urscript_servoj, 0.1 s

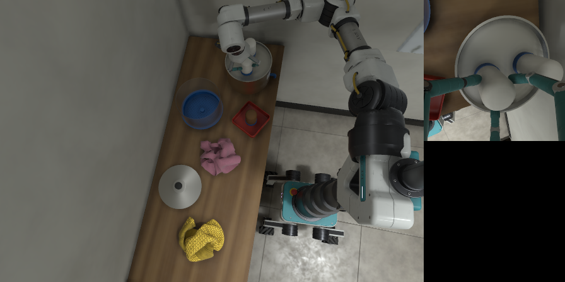R joints 34 74 -29 102 -115 110 -28, 399 -501 193, -13 -26 -96, -70 -66 27, 46, tips 0 -28 199, 26 16 200, -24 16 199. Torso joints 443. Base. Camera 325 131 1276, 15 -25 -96, -98 -13 -12
servoj([0.5858, 1.2961, -0.5062, 1.7808, -2.0012, 1.9126, -0.4832])
rq_move(188)
set_thumb([0.000, -0.028, 0.199])
set_index([0.026, 0.016, 0.200])
set_middle([-0.024, 0.016, 0.199])
set_torso([0.443])
set_base([0.000, 0.000, 0.0000])

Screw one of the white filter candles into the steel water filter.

servoj([0.5995, 1.2874, -0.5172, 1.7729, -2.0044, 1.9250, -0.4472])
rq_move(210)
set_thumb([0.000, -0.012, 0.195])
set_index([0.001, 0.002, 0.191])
set_middle([-0.001, 0.002, 0.191])
set_base([0.000, 0.000, 0.0003])
